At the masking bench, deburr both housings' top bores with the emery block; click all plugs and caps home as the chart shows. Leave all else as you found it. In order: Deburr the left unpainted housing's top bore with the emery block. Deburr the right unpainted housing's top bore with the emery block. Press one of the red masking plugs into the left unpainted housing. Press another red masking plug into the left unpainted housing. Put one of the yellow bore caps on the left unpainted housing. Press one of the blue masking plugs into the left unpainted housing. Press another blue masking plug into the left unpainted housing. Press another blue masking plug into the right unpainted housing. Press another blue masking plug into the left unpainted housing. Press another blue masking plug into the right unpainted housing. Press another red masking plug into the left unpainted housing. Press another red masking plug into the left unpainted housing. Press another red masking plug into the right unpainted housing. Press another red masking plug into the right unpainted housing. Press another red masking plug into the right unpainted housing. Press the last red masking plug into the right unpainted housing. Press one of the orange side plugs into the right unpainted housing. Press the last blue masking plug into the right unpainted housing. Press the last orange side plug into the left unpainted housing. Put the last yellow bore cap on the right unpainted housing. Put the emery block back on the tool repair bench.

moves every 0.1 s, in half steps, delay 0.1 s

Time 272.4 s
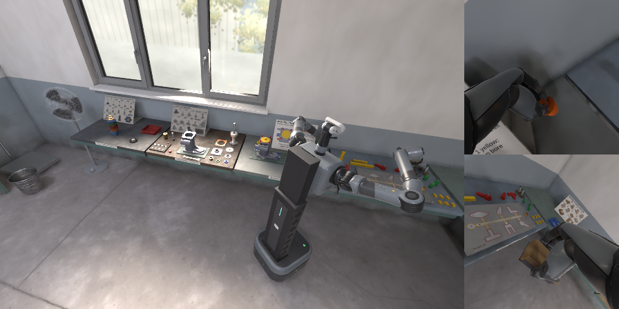C537 R796712495500600500598500518042t516515624i526573625m506573624r485573621e726686413 L744779678514599499474503403008t517466623i525442624m506442624r487459562e651698634

Ri497481495m502491497r502494499 L474426460476506474500r500500497e419456506
Ri497481495m502491497r502494499 L475430463477506473500e419466502
Ri497481495m502491497r502494498 L471432466475508472500
Ri497481495m502491497r502494498 L468434469474508474500r500499498
Ri497481495m502491498r502494498 L467434470474506474500
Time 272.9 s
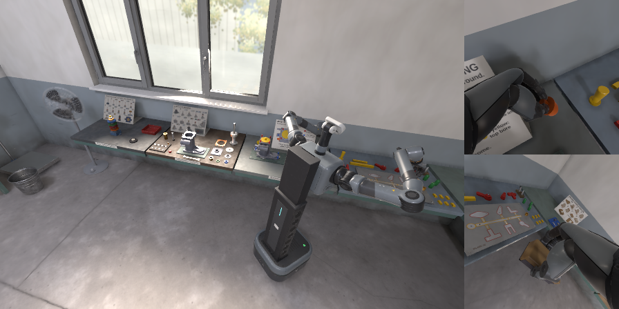C537 R796712495500600500598500518042t516514624i526573625m506573624r485573620e726685413 L737757666540588475466489407008t517466623i525442624m506442624r487459558e624687635

Ri497481495m502491498r502495499 L466438472477506473500
Ri497481495m502491497r502495499 L464438472477508473500m500512495r500499499
Ri497481495m502491497r502495499 L462438473477508473500
Ri497481495m502491497r502495499 L461434474477506473500
Ri497481495m502491497r502495499 L459434474474506474500
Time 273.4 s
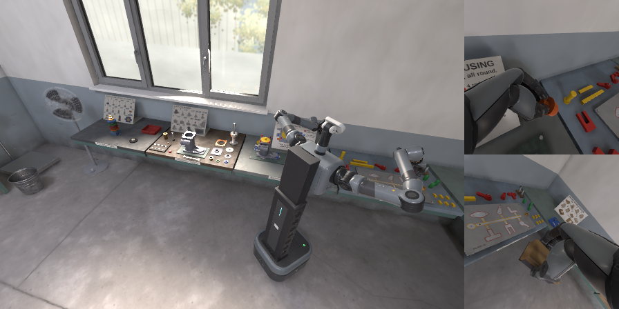C537 R796712495500600500598500518042t516515624i526573625m506573624r485573621e726685413 L728740658558569456457480412008t517467623i525442624m506443625r486457557e605683629

Ri497481495m502491497r502495499 L458432471475508472500
Ri497481495m502491497r502495499 L457430468477508473500
Ri497481495m502491497r502495499 L455428468478506475500
Ri497481495m502491497r502495499 L460436472483506479500
Ri497481495m502491497r502495499 L470452478487506486500e466512479
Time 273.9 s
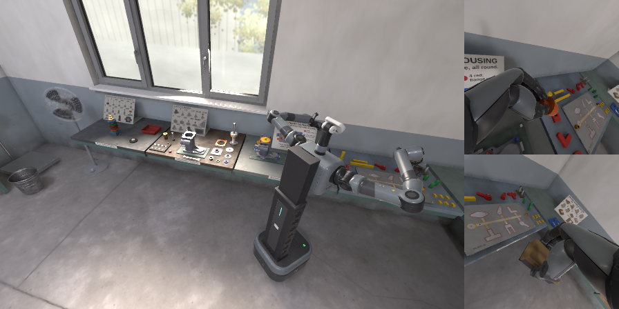C537 R796712495500600500598500518042t516515624i526573625m506573624r485573621e726685413 L717721650569544442447475419008t517467623i525442624m506443625r486457557e589682620

Ri497481495m502491497r502494499 L484472487492504492500
Ri497481495m502491497r502494499
Ri497481495m502491498r502494499 L500498500
Ri497481495m502491498r502494499
Ri497481495m502491497r502494498
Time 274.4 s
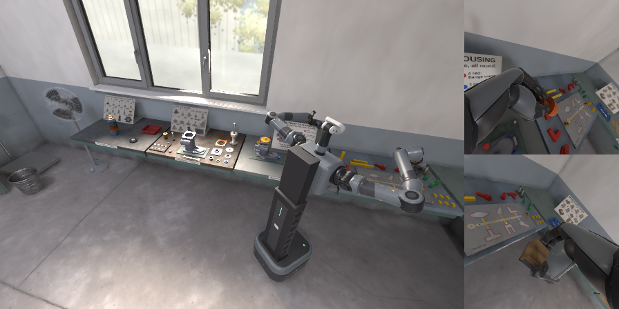C537 R796712495500600500598500518042t516515624i526573625m506573624r485573621e726686413 L715717648569539439445474421008t517467623i525442624m506443625r486457557e587683619

Ri497481495m502491497r502494498
Ri497481495m502491497r502494498
Ri497481495m502491497r502495499 B500500494
Ri497481495m502491497r502495499 B500500484
Ri497481495m502491497r502495499 B500500471
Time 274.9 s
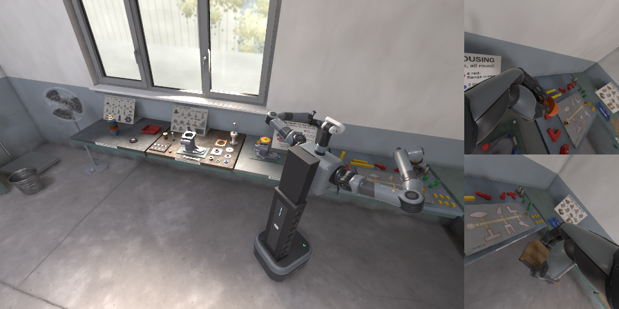C537 R796712492500600499599500517042t516515624i526573625m506573624r485573620e725686412 L717717647568539438443474422008t517467623i525442624m506443625r486457557e589683620

R500500496i497481495m502491497r502495499 L502500496 B500500460
Ri497481495m502491497r502495499 B500500450
Ri497481495m502491497r502495499 L502500496 B500500442
Ri497481495m502491498r502495499 B500500436
R499498497i497481495m502491498r502495499 L501498498 B500500431
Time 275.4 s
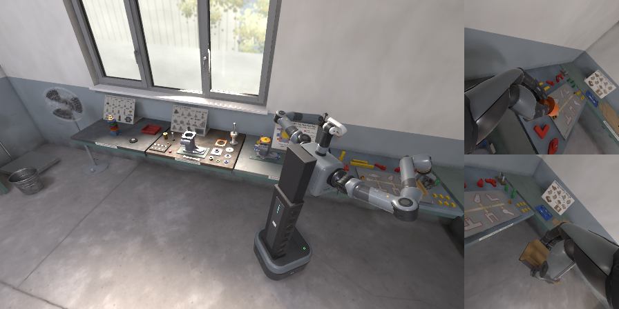C537 R790712462500600500600500498042t516515624i526573625m506573624r485573621e704685397 L743717629555539426429474434008t517467623i525442624m506443625r486457557e612683627

Ri497481495m502491497r502495499 L501498498 B500500425
Ri497481495m502491497r502494499 B500500421
R499500497i497481495m502491497r502494499 B500500420
Ri497481495m502491497r502494499 B500500421
Ri497481495m502491497r502494499 B500500422
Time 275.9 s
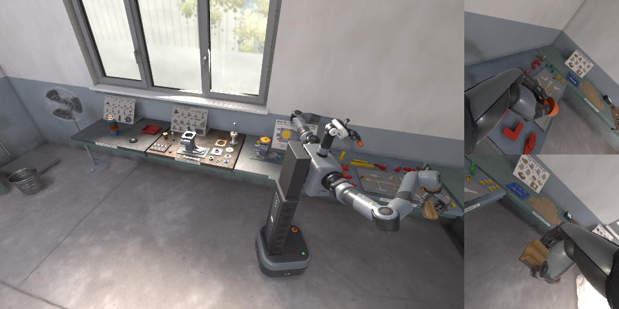C537 R771712420500600500595500469042t516515624i526573625m506573624r485573621e670683383 L774717593531539413414474457008t517467623i525442624m506443625r486457557e648683630

Ri497481495m502491497r502494498 B500500425
Ri497481495m502491497r502494498 B500500430
R499498502i497481495m502491497r502494498 B500500437
Ri497481495m502491498r502495499 B500500445
Ri497481495m502491498r502495499 B500500454
